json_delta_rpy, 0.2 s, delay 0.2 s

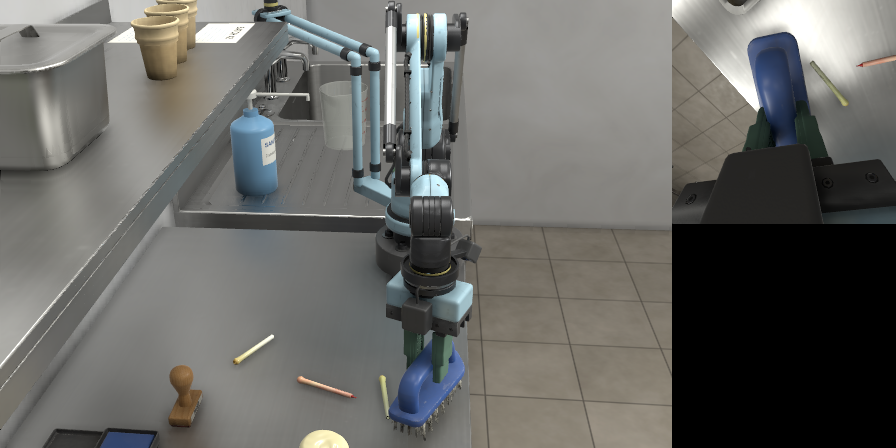R 286 319 83, 0 0 -100, 38 -93 0, 25. Camera 865 904 699, -54 -72 -45, -79 61 -3

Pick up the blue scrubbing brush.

{"arm": {"position": {"x": 6.2, "y": -15.0, "z": -1.4}, "rotation": {"roll": 0.0, "pitch": 0.0, "yaw": -2.5}, "grip": 0.00}}
